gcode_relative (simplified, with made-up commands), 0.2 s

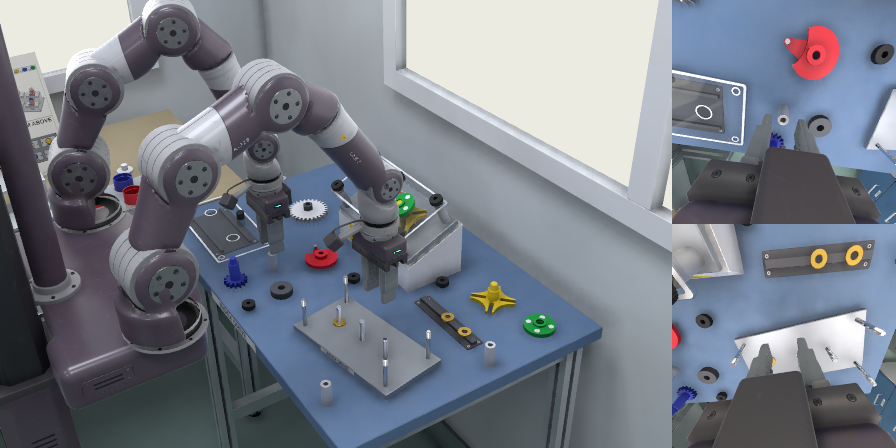R 456 -174 87, 0 1 -100, 10 -99 -1, 38. L 374 94 72, 1 0 -100, 0 -100 0, 34. Base. Camera -193 -1194 998, 41 74 -54, 86 -51 -4

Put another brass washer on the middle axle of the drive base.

T1 G91 G1 X41.2 Y-22.2 Z-10.6 A-0.1 B0.0 C-2.1 S37.6
